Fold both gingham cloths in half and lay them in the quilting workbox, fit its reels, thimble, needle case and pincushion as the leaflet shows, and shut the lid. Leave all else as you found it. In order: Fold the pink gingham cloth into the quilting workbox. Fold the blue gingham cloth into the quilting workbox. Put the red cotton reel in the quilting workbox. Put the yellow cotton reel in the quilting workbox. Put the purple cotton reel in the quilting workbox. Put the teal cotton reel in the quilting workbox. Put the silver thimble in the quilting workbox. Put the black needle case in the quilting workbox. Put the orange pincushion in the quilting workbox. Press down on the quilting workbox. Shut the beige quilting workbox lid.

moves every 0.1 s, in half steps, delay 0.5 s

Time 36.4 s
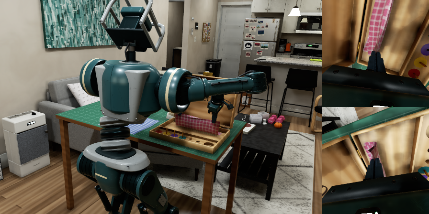C517 R577627595502596529448526418002e598551511 L532627622525596515454526415002e445564631

R480534467 L476536472
R489520481 L484522485
hold
R497500499
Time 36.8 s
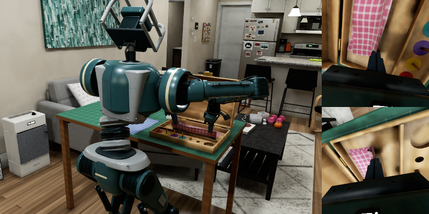C517 R571638585501596529448526418002e599556506 L526638612525596515455526415002e443570631

L495502504
R498500501500500500520 L495502504501500502520
hold
hold
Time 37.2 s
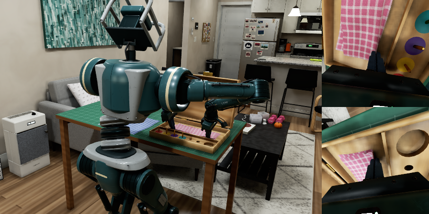C517 R568644579501596529448526418002e600558504 L523644607525595515455526415002e443573630

hold
hold
R497500499
R497496499 L501496502
R496478502 L498476501
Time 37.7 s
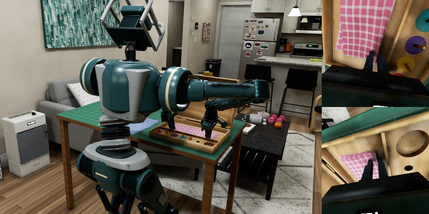C517 R568644579501596529448526418019e600558504 L522644607525596515455526415017e443574630

R495452504500500500532 L496452502500500500532
R488420508 L488422508
R477400513 L480402514498500501500
R460392523497500504500e495452518 L464392521497502504500
R443396533495500504500e489444547 L445398530497502504500e435438513
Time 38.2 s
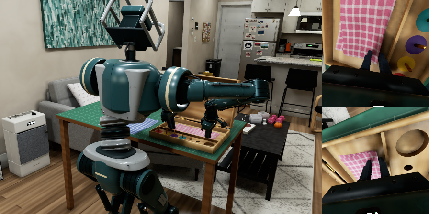C517 R568644579501596529448525418022e600558504 L522644607525596516455526415022e443573630

R417420545493500503500e483448581 L419422544495502503500
R396450557493500503500e471458613 L398452556493502503500
R384480563491500504500e457470630 L386480564492502506500
R382496564492500506500e445482629 L385496567492504506500
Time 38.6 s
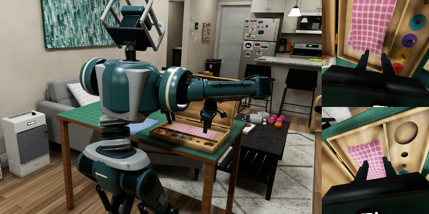C517 R565629580501596529448526418046e600553502 L520629609525596515455525414040e439566632

R382506564494500505500 L385506565492504506500
R382510564494500505500 L386512564492502506500
R384518563492500506500 L386518564492502506500
R384522563492500506500 L385522567492502506500
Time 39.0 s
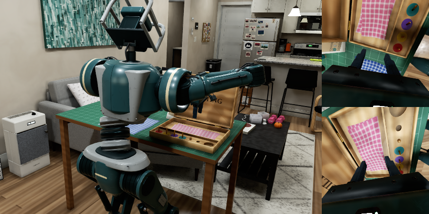C517 R552613587499597525448521417054e596543518 L507613615523596512453522414054e420556634

R384528563494500505500e407522590 L387528566492502506500
R386532562494500507500 L388532563494502505500
R389540560494500507500 L388538563494504505500
R393544559494500505500 L394544561494504505500
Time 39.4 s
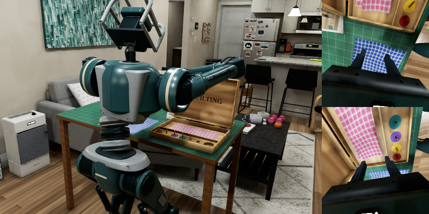C517 R525613602496598519447514416054e583541544 L480613630519598505450514414054e394558628

R407548552495500504500 L408546554494502505500
R425546544497500504500 L425544544495502504500
R450538530499500503500 L447536529497502504500
R470528521 L466528518499500503500e494496496
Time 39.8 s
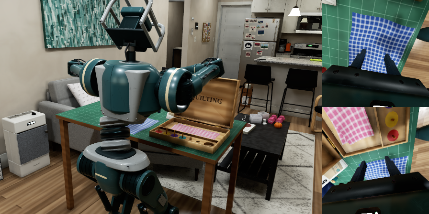C517 R500618615492599512447506416054e563546564 L456618644516599499449507414054e377560619

R490514511 L485514509
R498506505
hold
R503500501500500500500
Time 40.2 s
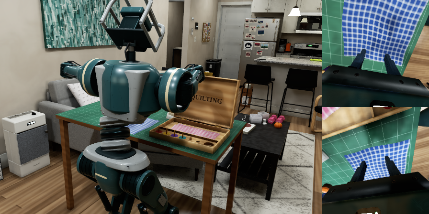C517 R480627625489599508446501416054e543556574 L437628655513599493447501415054e370562613

R502504499 L502502499
R502520499 L502518499
R504538498 L503538501
R504550500500502500500 L503552501500502500500
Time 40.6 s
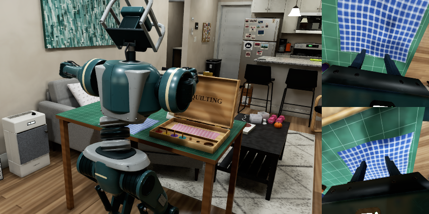C517 R476631628488599508447500416054e538559575 L432631657512599493447500415054e370562613

R504556500 L504556500
R502550499 L502550499
R500540500 L502540499
R500526500 L500528500
R500518500 L500520500
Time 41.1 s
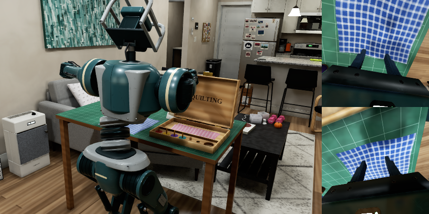C517 R476635628488599508447500415054e537561575 L432635657512599493447500415054e370563613

R500516500 L500514500
R500514500 L500512500
R500510500 L500510500
R500510500500500500490 L500510500500500500490
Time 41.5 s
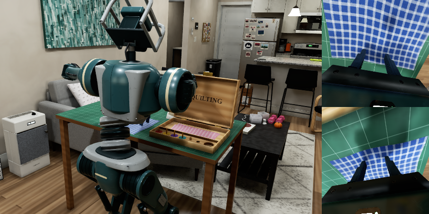C517 R477645628488599507446500416054e536567575 L433645657512599493446500416054e373565615

R500510500500500500490 L500510500500500500490
R501508502500500500490 L501508502500500500490
R503510501500500500490 L501510502499500498490
R503510501500500500490 L501510502499500498490
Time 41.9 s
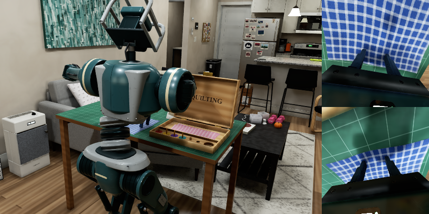C517 R477648628488599508446500416054e536569575 L433648657512599493446500416054e373566616

R503510501499500498490 L498510501500500500490
R503508501497500499490 L498508501500500500490
R503510501500500500490 L498510501500500500490
R503510501500500500490 L497510499500500500490
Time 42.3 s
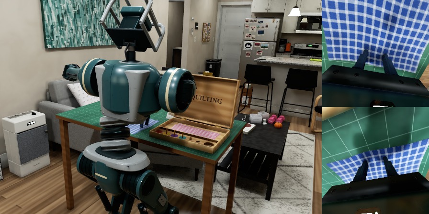C517 R477648627488599508446500416044e536569575 L433648657511599493446500416041e374566616

R499510498499500498491 L496510497498500501492
R502508499499500498492 L496510495498500501494
hold
R503508501 L497508499498500501495
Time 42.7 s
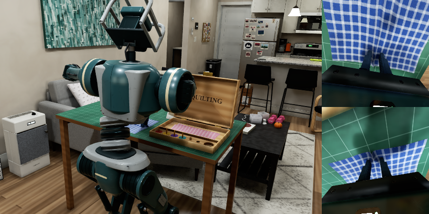C517 R477648628488599508446500416025e535569575 L433648658512599493446500416022e374566616

hold
hold
R503486501 L497488499
R503462501 L497464499
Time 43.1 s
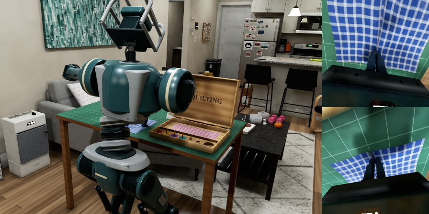C517 R477648628488599508446501416007e535569575 L433648658512599493446501416003e373566616

R503434501500500500495 L500434500
R504416498 L504414498
R508400498 L506400499
R509390500 L509392500
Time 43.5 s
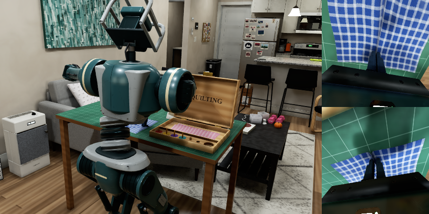C517 R477648628488599508446500416007e535569575 L433648657512599493446501416002e373566616

R511386499 L511388499
R513386499498500501500e510466498 L513388499e507472506
R515390500e514440487 L515390500501502502500
R517400499e508434488 L516400501e516476510
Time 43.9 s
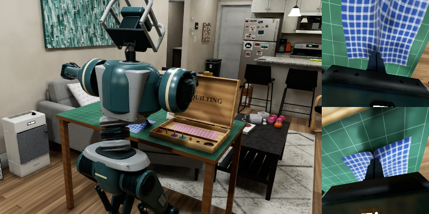C517 R477636628489599508446501416002e538562575 L433636657512599493446501416002e371564614

R513420500e505444487 L513422500
R509450500e505476491 L508452498
R507474501 L505474502
hold
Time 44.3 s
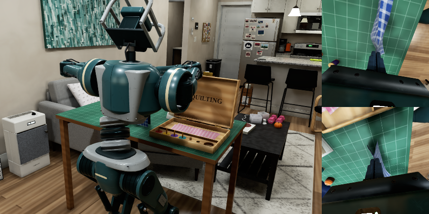C517 R479612627489599508446501416002e542551574 L435613657512599492446500416002e370559613

L500500500
hold
hold
hold
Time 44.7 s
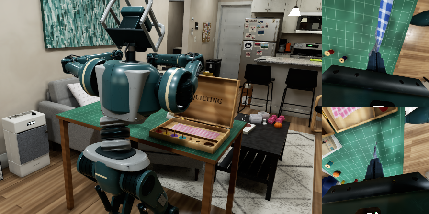C517 R482596627489599508446500416002e544540571 L438596657512599493446500416002e373555615

hold
hold
hold
hold
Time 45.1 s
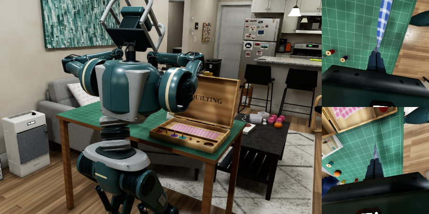C517 R483594627489599507446500416002e544540571 L438595657512599493445500416002e373554616

hold
hold
hold
hold
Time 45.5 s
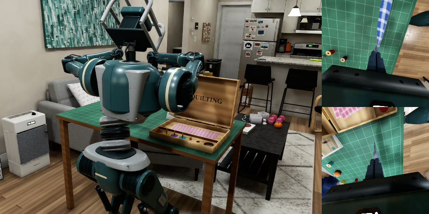C517 R483595627489599507446500416002e544540571 L438595657512599493445500416002e373554616

hold
hold
hold
R512500497 L514500496
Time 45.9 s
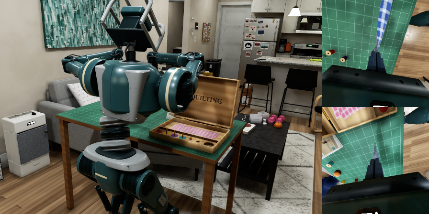C517 R483595627489599507446500416002e544540571 L438595657512599493445500416002e373554616

R527500492502500499500 L527500492
R547500487 L545500483502498499500
R563500479504500498500 L562500478503498496500
R587500473505500497500 L585500469505498496500
R607500465505500496500 L607500464505498496500
R621500461505500496500 L617500459505498497500
R623502460505500496500 L618500460507496497500e575484538
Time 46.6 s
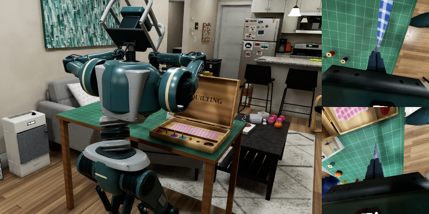C517 R486595626489599508446501416002e546539570 L442595656512599493446500416002e374554617

R621502461505498496500 L617500459506496495500
R621502461506498495500e576502421 L617500459506498495500
R621500461506500495500e570502414 L620500460506498495500
R621500461505500496500e561506414 L618500460506498495500
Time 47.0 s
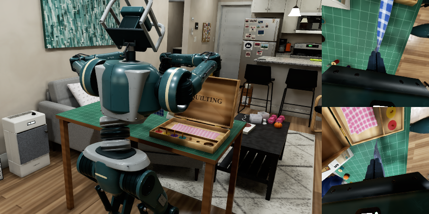C517 R505594620491599512446505416002e562538563 L461595649514599497447505415002e382553622

R621502461505500496500 L618502460506498495500
R621502461506500495500 L618500460506496495500
R621502461506498495500 L618500460506496495500
R620504464506498495500 L617502463506498495500
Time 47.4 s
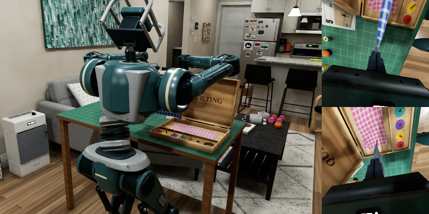C517 R531595612493598517447511416002e580539547 L486595641517599502449510415002e400550630

R615516477506500495500 L613516476508498494500
R608530494508500494500 L604530496510496493500
R577550519508500494500e507520486 L576550522508496494500
R547562535506502495500 L546562538506498495500
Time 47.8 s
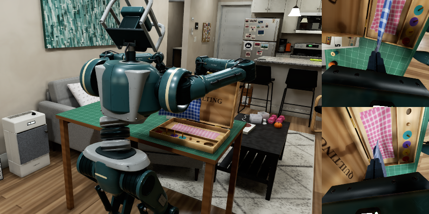C517 R556595604496598521447516416002e592542528 L511595632519598507451515414002e422548633

R518568529505502496500 L517570532505500496500
R502568508 L501570511
R488562484 L486564484
R479556465 L478556466
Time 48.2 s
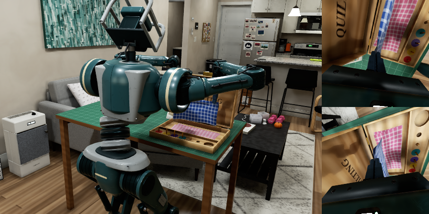C517 R577598600499597526449521417002e597547514 L531598628522597512453521414002e444549630

R475552456 L473552457
R474550455 L471550456
R474550455 L473550455
R473552455 L473550455e490516502
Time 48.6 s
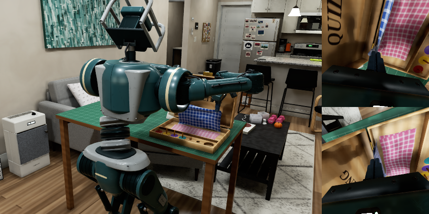C517 R583613605501596529448525418002e598552516 L537614633525596515455525415002e449556630

R474550455 L473550455e492516502
R474550455 L473550455
R474550455 L473550455
R474550455 L474548455
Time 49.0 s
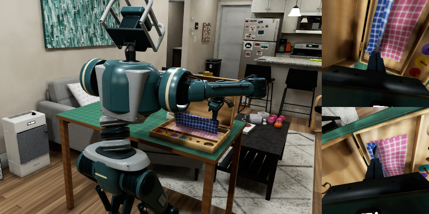C517 R578624596501596529448526418002e599556510 L532625624525596515455526415002e446560631

R478542462e501508484 L477542460
R482530471 L481532469
R491516485 L491516485
hold
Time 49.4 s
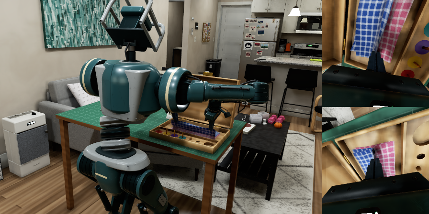C517 R572635587501596529448525418002e600560505 L526635615525596515455526415002e444565631

L500500500
hold
hold
R500500500499500498520 L500500500500498500520
